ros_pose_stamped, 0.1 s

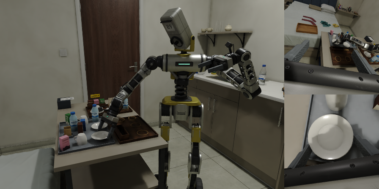R 422 -488 36, 39 -34 -85, -65 -76 0, 108. L 426 84 445, 24 -93 -29, -96 -27 7, 110. Base. Camera 1488 -104 587, -96 -13 -26, -13 99 -1
right_pose: {position: {x: 0.4222, y: -0.4884, z: 0.0358}, orientation: {x: 0.902, y: -0.336, z: 0.253, w: 0.094}}
right_gripper: {position: 0.1076}
left_pose: {position: {x: 0.4265, y: 0.0838, z: 0.4455}, orientation: {x: 0.654, y: -0.467, z: 0.455, w: 0.383}}
left_gripper: {position: 0.1100}
base: {forward: 0.0000, left: 0.0000, turn_left: 0.000}

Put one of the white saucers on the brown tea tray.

right_pose: {position: {x: 0.4094, y: -0.4794, z: 0.0721}, orientation: {x: 0.916, y: -0.298, z: 0.256, w: 0.083}}
right_gripper: {position: 0.1036}
left_pose: {position: {x: 0.4262, y: 0.0838, z: 0.4458}, orientation: {x: 0.654, y: -0.468, z: 0.456, w: 0.383}}
